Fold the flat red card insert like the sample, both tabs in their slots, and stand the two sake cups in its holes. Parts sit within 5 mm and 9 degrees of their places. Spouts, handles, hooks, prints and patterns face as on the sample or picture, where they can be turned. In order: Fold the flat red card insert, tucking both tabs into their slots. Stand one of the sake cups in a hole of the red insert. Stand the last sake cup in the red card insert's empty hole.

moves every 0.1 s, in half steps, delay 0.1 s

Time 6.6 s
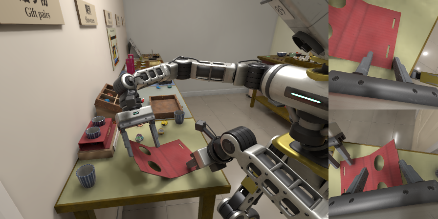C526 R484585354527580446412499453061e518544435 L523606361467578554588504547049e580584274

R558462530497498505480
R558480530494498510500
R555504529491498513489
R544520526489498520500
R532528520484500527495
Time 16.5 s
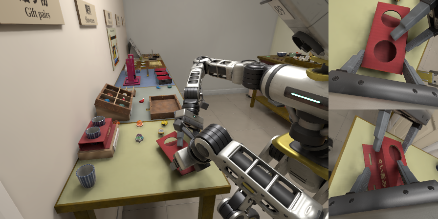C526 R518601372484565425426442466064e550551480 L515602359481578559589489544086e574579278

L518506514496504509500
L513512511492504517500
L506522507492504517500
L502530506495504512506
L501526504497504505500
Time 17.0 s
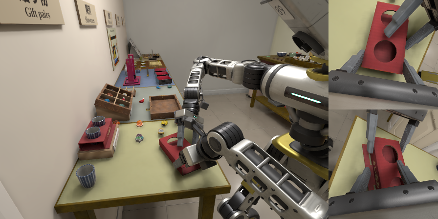C526 R518601372484565425426442466064e550551480 L517603360471578555590503543087e576580276

L499522504498502501507
L499516502499502496500
L501508502500502492516
L505504505
L505496505501502496500
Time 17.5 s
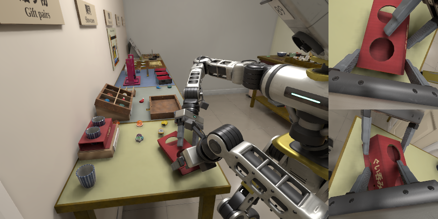C526 R518601372484565425426442466064e550551480 L517604360472579555590502543103e576581276

L505496505
hold
hold
L501492504506500490500
L501488504509500481500
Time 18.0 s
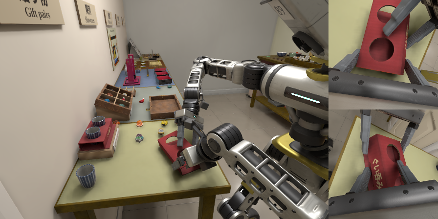C526 R518601372484565425426442466064e550551480 L518604360474579555590500543103e576580276

L501486502511500478500
L499486502511500480490
L496492499507498488490
L494496500503500497496
L496502499500500500500
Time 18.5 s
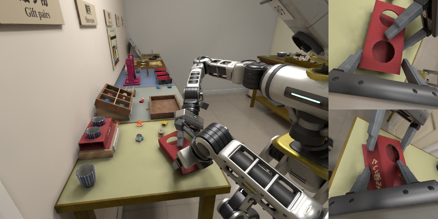C526 R518601372484565425426442466064e550551480 L518601360486578561589482543093e574580278

hold
hold
R498500501500500500500
hold
R500504500 L500500500
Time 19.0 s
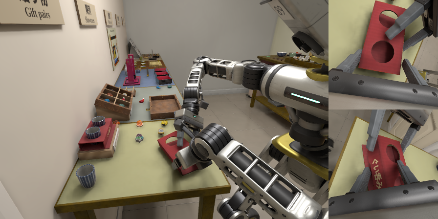C526 R518600372485565425425443466065e550551480 L517601360486578562589482543096e574580278

hold
hold
L500504500
L501504502500500500490
L500504500500500500490
L500504500500500500490
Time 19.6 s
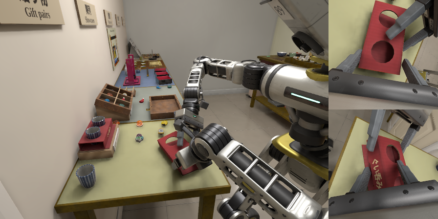C526 R518600372484565425426442466065e550551480 L517601360485578561589483543095e574580278

hold
hold
L501504502499502498496
L501504502499502498496
hold
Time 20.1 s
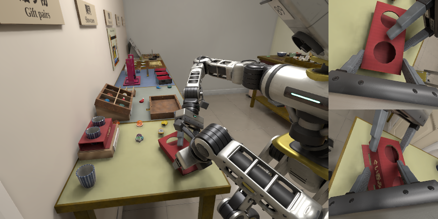C526 R518600372484565425426442466065e550551480 L517601360485578561589483543086e574579278

hold
R498514501
R498520501 L503504503500500500500
R498520501 L507504504499500504500
L510504508496500509500
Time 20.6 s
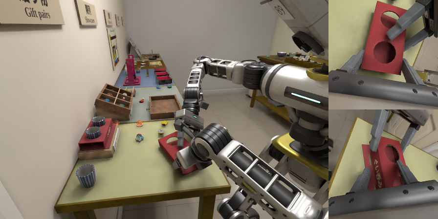C526 R518601372484564425426442466064e550551480 L517601360484578561589484543086e574579278

L510506508493502514500
L508510506492502517500
L503514505493502514500
L503514503495502512500
L501512504
